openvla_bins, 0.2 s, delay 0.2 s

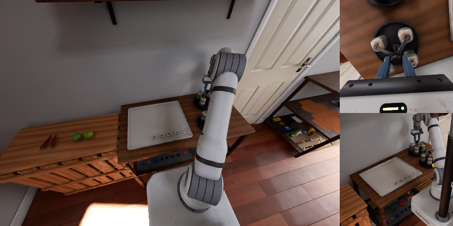R 291 -174 870, -1 67 74, -100 -6 4, 29. Base. Camera 1527, 0 -67 -74

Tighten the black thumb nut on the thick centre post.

128 128 128 128 128 128 101 128 128 128
